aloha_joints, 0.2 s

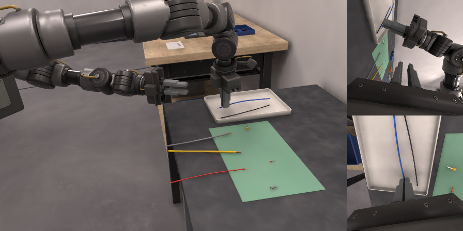R joints 96 41 -116 60 -64 16 143, 643 -455 41, 13 7 -99, -50 -85 -13, 2. L joints 53 -18 -79 56 0 3 -42, 525 -376 124, 26 -97 0, 0 0 100, 14. Torso joints 674. Camera -179 -920 494, 68 57 -46, 61 -79 -8
[0.929, -0.322, -1.379, 0.985, -0.006, 0.059, -0.726, 0.13, 1.681, 0.716, -2.031, 1.048, -1.118, 0.285, 2.503, 0.02, 0.674]

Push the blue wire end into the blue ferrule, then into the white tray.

[0.929, -0.322, -1.379, 0.984, -0.006, 0.060, -0.726, 0.13, 1.670, 0.713, -2.030, 1.040, -1.110, 0.284, 2.500, 0.00, 0.674]
